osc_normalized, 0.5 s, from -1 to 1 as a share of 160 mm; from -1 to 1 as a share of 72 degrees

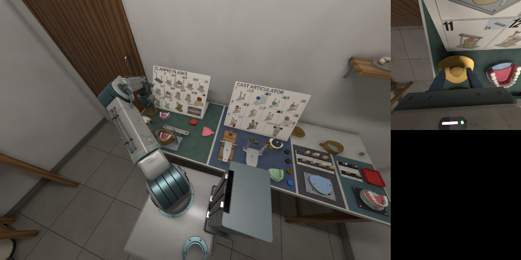R 477 -515 38, 0 0 -100, -100 0 0, 51. Base. Head -74 54. Camera -56 79 733, 17 -57 -80, -96 -28 0

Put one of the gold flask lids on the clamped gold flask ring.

[0.000, 0.001, -0.085, -0.001, 0.000, 0.004, 0.06, 0.000, 0.000, 0.000, 0.000, 0.000]
